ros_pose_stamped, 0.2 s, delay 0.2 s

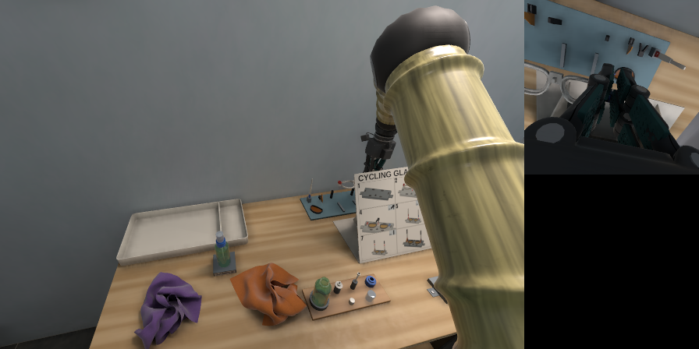R 897 -358 162, 1 0 -100, 29 -96 0, 8. Base. Camera 137 7 678, 81 7 -59, 9 -100 0
pose: {position: {x: 0.8970, y: -0.3583, z: 0.1617}, orientation: {x: 0.989, y: 0.148, z: 0.004, w: 0.001}}
gripper: {position: 0.0078}
base: {forward: 0.0000, left: 0.0000, turn_left: 0.000}

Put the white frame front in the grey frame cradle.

pose: {position: {x: 0.8785, y: -0.3745, z: 0.2603}, orientation: {x: 0.989, y: 0.149, z: 0.002, w: 0.001}}
gripper: {position: 0.0004}
